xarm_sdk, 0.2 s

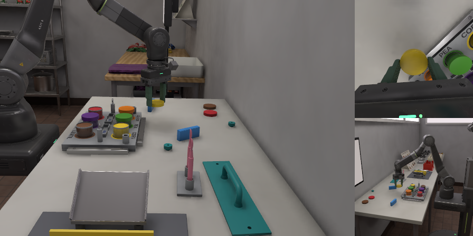R 540 87 960, 0 1 -100, -69 -73 -1, 58. Base. Camera 558 -970 1268, 6 94 -33, 100 -5 4
arm.set_servo_cartesian([540.1, 86.8, 960.4, -179.7, 0.1, -43.3])
arm.set_gripper_position(448)
base.move(0.0, 0.0, 0.0)

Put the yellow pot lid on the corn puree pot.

arm.set_servo_cartesian([509.3, 45.7, 961.5, -180.0, 0.1, -43.3])
arm.set_gripper_position(422)
